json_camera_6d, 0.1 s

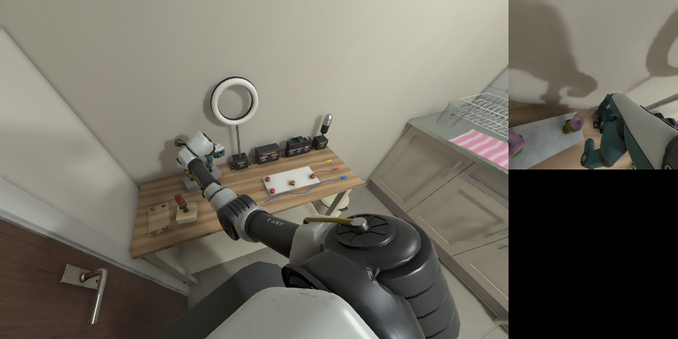R -198 -41 830, -3 67 74, 17 -73 66, 30, tips 16 16 107, 16 78 108, 6 44 71, -10 40 62, -21 40 56. Base. Head -36 47. Camera 697, 0 -67 -74
{"arm": {"position": [-0.198, -0.041, 0.830], "rotation": [-0.985, -0.144, 0.091, 0.168, -0.730, 0.663], "gripper": 0.030, "thumb": [0.016, 0.016, 0.107], "index": [0.016, 0.078, 0.108], "middle": [0.006, 0.044, 0.071], "ring": [-0.010, 0.040, 0.062], "little": [-0.021, 0.040, 0.056]}, "base": [0.000, 0.000, 0.000], "head": [-0.626, 0.828]}

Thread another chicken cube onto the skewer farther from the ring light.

{"arm": {"position": [-0.171, -0.042, 0.824], "rotation": [-0.980, -0.177, 0.095, 0.195, -0.723, 0.663], "gripper": 0.030, "thumb": [0.016, 0.016, 0.107], "index": [0.016, 0.078, 0.108], "middle": [0.006, 0.044, 0.074], "ring": [-0.010, 0.040, 0.064], "little": [-0.022, 0.040, 0.058]}, "base": [0.000, 0.000, 0.000], "head": [-0.625, 0.828]}
